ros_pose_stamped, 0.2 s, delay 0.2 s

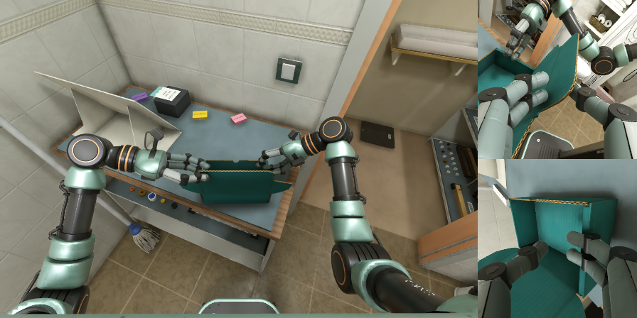R 523 -81 105, 1 75 -66, 1 -66 -75, 20, tips 0 -19 146, 12 18 146, -12 18 147. L 411 86 234, -1 -94 -34, -87 -16 46, 20, tips 0 19 145, 12 -18 147, -12 -18 147. Base. Head 0 52. Camera 122 -1 657, 62 0 -79, 0 -100 0
right_pose: {position: {x: 0.5231, y: -0.0810, z: 0.1046}, orientation: {x: -0.912, y: -0.004, z: -0.007, w: 0.411}}
right_gripper: {position: 0.0205}
right_thumb: {thumb_x: 0.0000, thumb_y: -0.0193, thumb_z: 0.1455}
right_index: {index_x: 0.0115, index_y: 0.0184, index_z: 0.1463}
right_middle: {middle_x: -0.0115, middle_y: 0.0181, middle_z: 0.1468}
left_pose: {position: {x: 0.4109, y: 0.0864, z: 0.2340}, orientation: {x: 0.705, y: -0.417, z: 0.289, w: 0.496}}
left_gripper: {position: 0.0199}
left_thumb: {thumb_x: 0.0000, thumb_y: 0.0188, thumb_z: 0.1452}
left_index: {index_x: 0.0115, index_y: -0.0180, index_z: 0.1468}
left_middle: {middle_x: -0.0115, middle_y: -0.0184, middle_z: 0.1469}
base: {forward: 0.0000, left: 0.0000, turn_left: 0.000}
head: {pan: -0.002, tilt: 0.908}

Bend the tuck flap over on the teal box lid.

right_pose: {position: {x: 0.5211, y: -0.0801, z: 0.0852}, orientation: {x: -0.910, y: 0.003, z: 0.001, w: 0.415}}
right_gripper: {position: 0.0485}
right_thumb: {thumb_x: 0.0000, thumb_y: -0.0195, thumb_z: 0.1456}
right_index: {index_x: 0.0115, index_y: 0.0430, index_z: 0.1498}
right_middle: {middle_x: -0.0115, middle_y: 0.0491, middle_z: 0.1505}
left_pose: {position: {x: 0.4223, y: 0.0892, z: 0.2294}, orientation: {x: 0.757, y: -0.310, z: 0.214, w: 0.533}}
left_thumb: {thumb_x: 0.0000, thumb_y: 0.0191, thumb_z: 0.1453}
left_index: {index_x: 0.0115, index_y: -0.0184, index_z: 0.1467}
left_middle: {middle_x: -0.0115, middle_y: -0.0187, middle_z: 0.1468}
base: {forward: -0.0001, left: -0.0001, turn_left: 0.000}
